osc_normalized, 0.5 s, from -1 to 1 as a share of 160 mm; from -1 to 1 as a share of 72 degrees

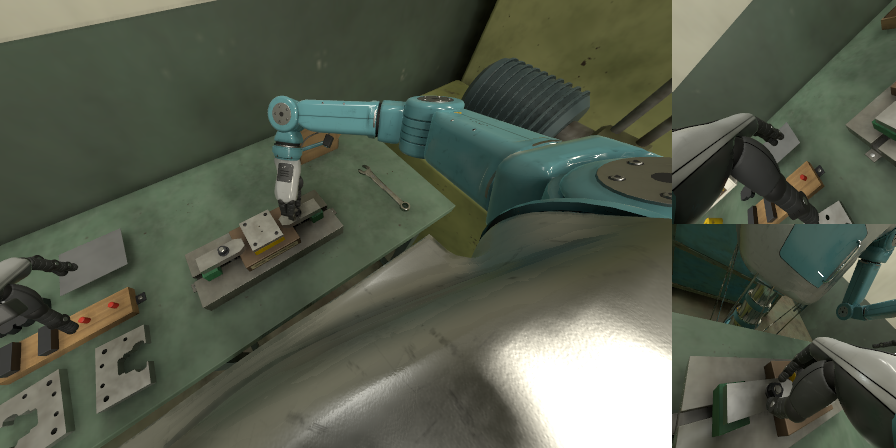R 430 -132 958, 0 1 -100, -71 71 1, 15, tips 15 26 124, 16 68 126, 6 43 74. L 424 294 1051, 0 0 -100, -100 0 0, 96, tips 15 12 123, 21 -106 124, 4 -106 125. Base. Head -34 59. Camera 96 -37 1442, 42 -28 -86, -55 -83 0

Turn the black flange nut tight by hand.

[0.002, -0.002, -0.010, 0.000, 0.004, 0.395, 0.81, 0.003, 0.033, -0.007, 0.001, -0.035, -0.007, 0.000, 0.005, -0.002, 0.000, 0.000, 0.000, 0.000, 0.000, 0.000, -1.00, 0.000, 0.000, 0.000, 0.000, 0.000, 0.000, 0.000, 0.000, 0.000, 0.000, 0.000, 0.000, 0.000, 0.000]
